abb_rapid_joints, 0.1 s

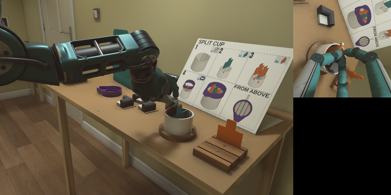R joints -9 0 96 36 -75 29, 521 143 112, 79 21 -58, 54 -70 48, 6, tips 0 -8 152, 14 8 152, -8 5 153. Torso joints 812. Base. Camera 210 -398 341, 36 87 -34, 93 -38 2
MoveAbsJ [-8.6,0.2,95.9,35.8,-74.6,29.1], vmax, fine, tool0;
g_MoveTo 5.9;
Set_thumb [0.0,-8.3,152.4];
Set_index [13.7,7.9,152.0];
Set_middle [-8.4,4.8,153.4];
Set_torso [812.3];
Set_base [0.0,0.0,0.0];

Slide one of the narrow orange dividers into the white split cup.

MoveAbsJ [-8.8,0.2,93.3,36.2,-72.5,27.6], vmax, fine, tool0;
g_MoveTo 0.0;
Set_thumb [0.0,-4.1,150.2];
Set_index [13.7,7.7,152.0];
Set_middle [-3.0,2.2,150.8];
